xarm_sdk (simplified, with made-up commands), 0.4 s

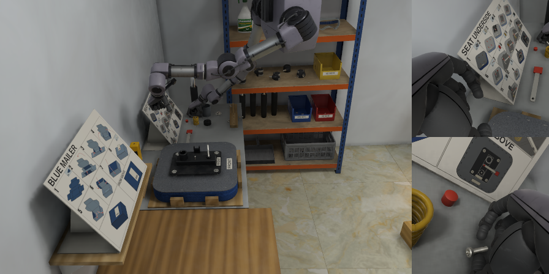R 412 -477 -2, 0 0 -100, 87 -50 0, 9, tips 15 30 108, 22 63 110, 5 44 74, -11 40 66, -27 38 59. L 627 22 340, -32 -5 -95, -44 89 10, 20, tips 16 -22 108, 23 -71 110, 5 -43 74, -11 -40 66, -27 -38 60. Base. Camera 726 1613 1143, -15 -84 -52, -97 22 -7
right.set_servo_cartesian([412.2, -477.2, -2.4, -179.9, 0.3, 60.1])
right.set_gripper_position(77)
right.move_thumb(15.3, 29.6, 108.2)
right.move_index(22.3, 63.0, 109.5)
right.move_middle(5.0, 43.5, 73.9)
right.move_ring(-11.3, 40.1, 65.8)
right.move_little(-27.0, 37.6, 59.3)
left.set_servo_cartesian([626.7, 22.0, 339.5, 173.9, -18.1, -152.0])
left.set_gripper_position(174)
left.move_thumb(15.6, -22.3, 108.3)
left.move_index(23.0, -70.6, 109.8)
left.move_middle(5.0, -43.3, 74.3)
left.move_ring(-11.3, -39.9, 66.4)
left.move_little(-27.0, -37.7, 59.8)
base.move(0.0, 0.0, 0.0)

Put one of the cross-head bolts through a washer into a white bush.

right.set_servo_cartesian([411.6, -476.7, -3.1, -179.9, 0.4, 60.1])
right.set_gripper_position(12)
right.move_thumb(15.3, 34.7, 108.1)
right.move_index(21.4, 58.4, 109.3)
right.move_middle(5.0, 43.5, 74.1)
right.move_ring(-11.3, 40.1, 65.7)
right.move_little(-27.1, 37.6, 59.3)
left.set_servo_cartesian([626.6, 22.2, 339.5, 173.9, -18.1, -152.0])
left.set_gripper_position(175)
left.move_thumb(15.7, -22.4, 108.3)
left.move_index(23.1, -69.8, 109.3)
left.move_middle(5.0, -43.3, 74.6)
left.move_ring(-11.2, -39.8, 65.8)
left.move_little(-27.1, -37.0, 59.2)
